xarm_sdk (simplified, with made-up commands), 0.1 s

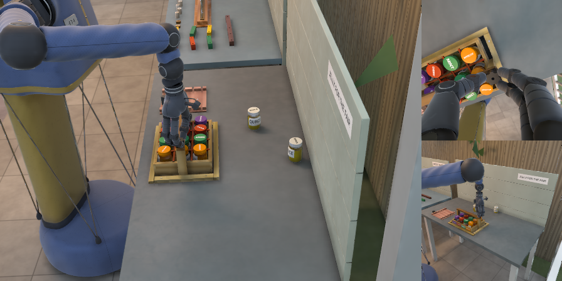R 658 -358 165, 0 0 -100, -19 -98 0, 21, tips 0 -22 176, 15 21 178, -15 21 178. Base. Camera 1214 -1734 1185, -25 78 -58, 96 27 -6
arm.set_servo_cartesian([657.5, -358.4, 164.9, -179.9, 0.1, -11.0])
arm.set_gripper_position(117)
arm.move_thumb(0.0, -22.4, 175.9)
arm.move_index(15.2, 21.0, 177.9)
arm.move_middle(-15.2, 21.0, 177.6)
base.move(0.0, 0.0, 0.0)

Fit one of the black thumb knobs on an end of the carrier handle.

arm.set_servo_cartesian([657.5, -358.2, 161.4, -179.9, 0.1, -11.0])
arm.set_gripper_position(31)
arm.move_thumb(0.0, -16.5, 173.8)
arm.move_index(15.2, 15.7, 176.5)
arm.move_middle(-15.2, 16.7, 176.4)
base.move(-0.1, 0.1, 0.0)
